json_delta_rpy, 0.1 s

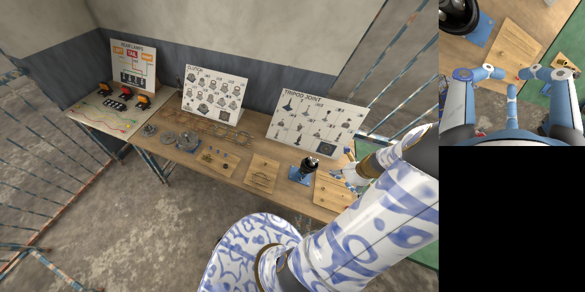R 480 -175 965, 30 -11 -95, 4 -99 13, 25, tips 0 -21 133, 18 10 132, -18 10 132. Base. Camera 7 182 1583, 54 25 -81, 42 -91 0

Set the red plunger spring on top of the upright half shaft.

{"arm": {"position": {"x": -5.8, "y": -15.2, "z": -10.0}, "rotation": {"roll": -0.7, "pitch": 1.8, "yaw": 3.1}}}
